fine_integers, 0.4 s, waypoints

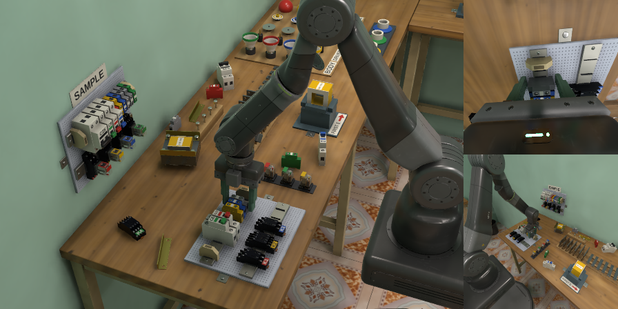R 497 51 34, 0 11 -99, -100 1 1, 59. Base. Camera 62 1037 1058, 32 -71 -63, -92 -39 -3
49741,5140,3435,-21505,21835,1259,5863,0,0,0

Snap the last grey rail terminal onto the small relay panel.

51402,3632,12413,-20442,22784,1182,6563,-10,5,1
